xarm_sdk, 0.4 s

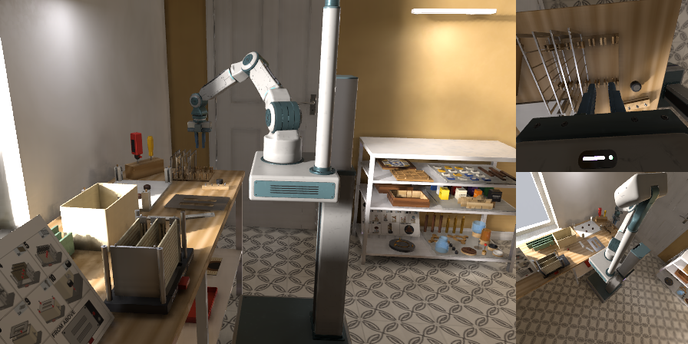R 464 -455 166, 0 0 -100, -100 2 0, 20. Base. Camera 74 1491 623, 5 -96 -29, -100 -6 1
arm.set_servo_cartesian([464.0, -454.6, 166.2, 179.8, 0.1, -91.3])
arm.set_gripper_position(156)
base.move(0.0, 0.0, 0.0)

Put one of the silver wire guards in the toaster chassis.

arm.set_servo_cartesian([468.1, -483.0, 165.4, 179.8, -0.2, -91.3])
